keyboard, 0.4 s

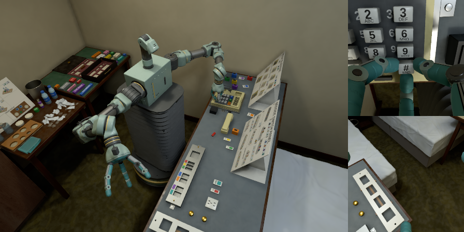R -207 745 393, 38 49 -78, -88 44 -16, 142, tips 0 -82 147, 71 41 147, -71 41 147. L 259 1130 1271, 0 100 0, 5 0 -100, 14, tips 0 18 147, 15 -9 147, -9 -4 143. Base. Camera 1182, -4 71 70, 100 6 0

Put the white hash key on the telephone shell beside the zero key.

L> f4 s1 x14
